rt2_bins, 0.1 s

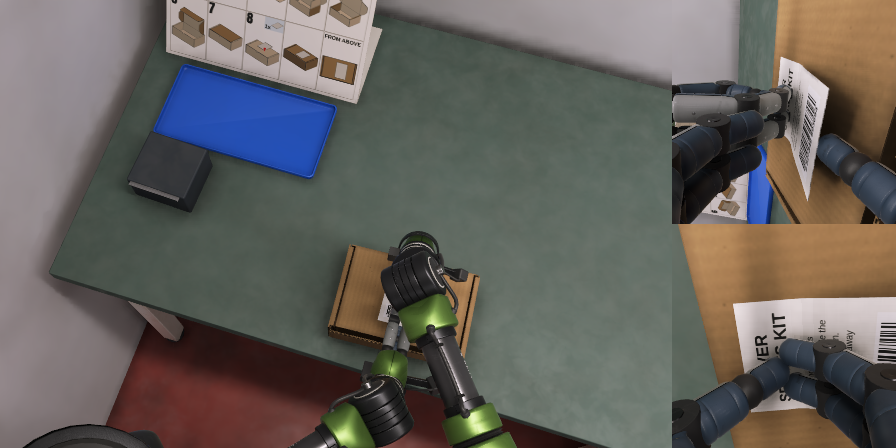R 520 -5 947, 0 0 -100, -100 7 0, 0, tips 0 -6 142, 12 6 144, -12 6 144. L 440 -1 973, 91 -7 -41, -41 3 -91, 31, tips 0 28 145, 12 -20 147, -12 -20 146. Base. Camera 128 52 2218, 35 7 -94, 19 -98 0

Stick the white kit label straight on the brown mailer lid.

0 126 128 127 128 126 128 233 128 126 128 128 130 128 128 131 128 116 129 132 128 128 128 189 128 126 128 128 128 128 128 128 128 128 128 128
